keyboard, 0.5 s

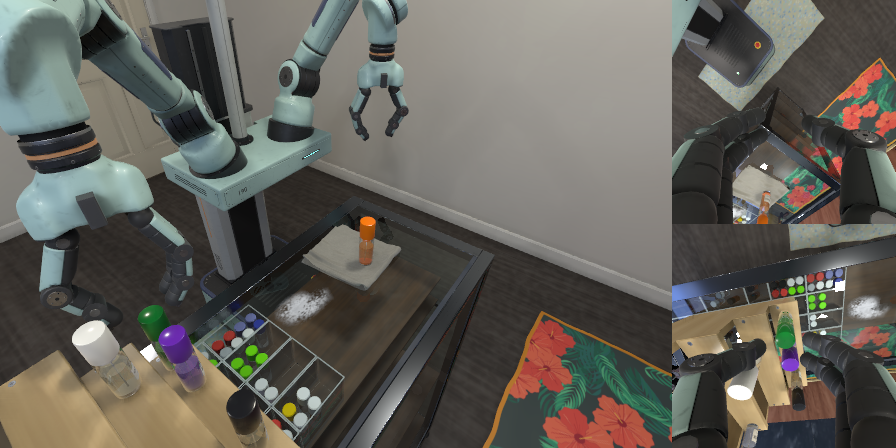R -243 333 281, 10 98 -14, 79 0 61, 46, tips 0 -35 176, 15 33 178, -15 33 178. L 107 376 894, 0 100 0, 99 0 11, 46, tips 0 35 177, 15 -34 178, -15 -33 178. Camera 1487, -1 61 79, 100 1 0

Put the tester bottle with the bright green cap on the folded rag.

R> a1 f21 w1
